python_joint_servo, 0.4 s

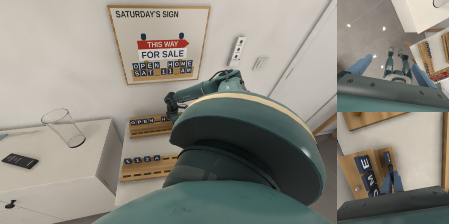R joints 49 83 -81 86 -99 66 -36, 323 -561 84, -13 -11 -99, -67 74 1, 7. L joints 145 37 -113 98 -46 98 -124, 383 163 541, 0 0 -100, 0 -100 0, 110. Torso joints 471. Base. Head -58 40. Camera 75 -72 648, 41 -65 -64, -85 -53 0
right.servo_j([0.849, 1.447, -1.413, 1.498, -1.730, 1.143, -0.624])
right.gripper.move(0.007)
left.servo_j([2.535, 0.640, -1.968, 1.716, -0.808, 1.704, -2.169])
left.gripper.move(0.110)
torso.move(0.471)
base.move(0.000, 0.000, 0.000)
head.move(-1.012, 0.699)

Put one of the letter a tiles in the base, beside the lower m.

right.servo_j([0.847, 1.421, -1.412, 1.453, -1.733, 1.138, -0.640])
right.gripper.move(0.000)
head.move(-1.009, 0.698)
